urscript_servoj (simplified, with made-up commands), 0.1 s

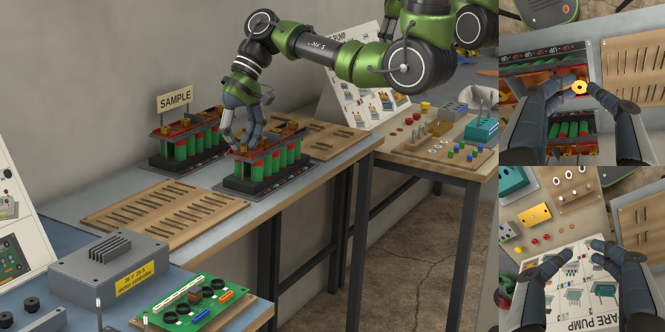R joints 29 -8 122 -40 -103 -112, 328 -438 1058, 0 1 -100, 35 94 1, 26, tips 0 -22 145, 12 21 146, -12 21 147. L joints -12 -5 102 -38 -91 -100, 443 207 961, -1 -3 -100, 34 94 -3, 14, tips 0 15 145, 12 -17 147, -12 -15 146. Torso joints 816. Base. Camera -234 1439 1463, 44 -82 -37, -88 -48 2
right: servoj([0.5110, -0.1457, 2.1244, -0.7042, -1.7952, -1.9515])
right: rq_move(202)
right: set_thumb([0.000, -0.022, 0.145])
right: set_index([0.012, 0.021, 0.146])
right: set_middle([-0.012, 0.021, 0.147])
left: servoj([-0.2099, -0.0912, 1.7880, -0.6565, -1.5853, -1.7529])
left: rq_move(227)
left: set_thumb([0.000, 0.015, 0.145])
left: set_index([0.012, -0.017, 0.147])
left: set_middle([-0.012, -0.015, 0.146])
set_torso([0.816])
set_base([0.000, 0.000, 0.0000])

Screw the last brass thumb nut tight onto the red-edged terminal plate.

right: servoj([0.5111, -0.1461, 2.1253, -0.7043, -1.7953, -1.9518])
right: set_thumb([0.000, -0.022, 0.146])
right: set_middle([-0.012, 0.021, 0.146])
left: servoj([-0.1894, -0.1454, 1.8402, -0.5800, -1.3649, -2.0587])
left: rq_move(255)
left: set_thumb([0.000, 0.007, 0.142])
left: set_index([0.012, -0.009, 0.144])
left: set_middle([-0.012, -0.009, 0.143])
set_base([0.000, 0.000, -0.0004])
